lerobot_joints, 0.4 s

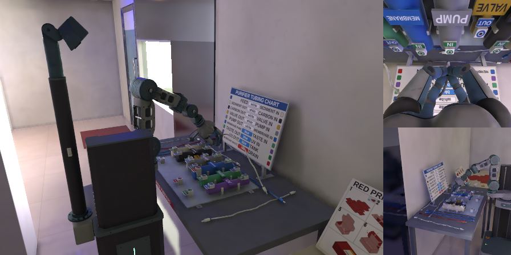R joints 68 4 -4 131 11 14 -35, 183 -579 159, -1 -64 -77, 71 -54 45, 5, tips 0 -9 158, 11 0 159, 0 16 157, -15 0 156. Torso joints 572. Base. Camera -1074 139 728, 87 -39 -32, -41 -91 -2
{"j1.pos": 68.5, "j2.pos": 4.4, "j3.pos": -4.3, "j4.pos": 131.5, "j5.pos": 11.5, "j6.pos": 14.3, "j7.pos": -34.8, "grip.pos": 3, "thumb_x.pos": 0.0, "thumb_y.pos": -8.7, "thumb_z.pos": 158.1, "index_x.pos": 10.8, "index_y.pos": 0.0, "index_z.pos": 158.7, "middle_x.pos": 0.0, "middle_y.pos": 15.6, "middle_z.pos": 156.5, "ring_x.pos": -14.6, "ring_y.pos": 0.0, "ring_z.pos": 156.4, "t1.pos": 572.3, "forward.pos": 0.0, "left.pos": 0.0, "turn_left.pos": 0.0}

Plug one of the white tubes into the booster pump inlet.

{"j1.pos": 67.8, "j2.pos": 4.4, "j3.pos": -2.5, "j4.pos": 132.6, "j5.pos": 11.3, "j6.pos": 11.9, "j7.pos": -33.4, "grip.pos": 0, "thumb_x.pos": 0.0, "thumb_y.pos": -1.5, "thumb_z.pos": 154.6, "index_x.pos": 0.0, "index_y.pos": 0.0, "index_z.pos": 153.3, "middle_x.pos": 0.0, "middle_y.pos": 9.4, "middle_z.pos": 153.6, "ring_x.pos": -8.1, "ring_y.pos": 0.0, "ring_z.pos": 153.7, "t1.pos": 572.4, "forward.pos": -0.2, "left.pos": 0.0, "turn_left.pos": 0.0}
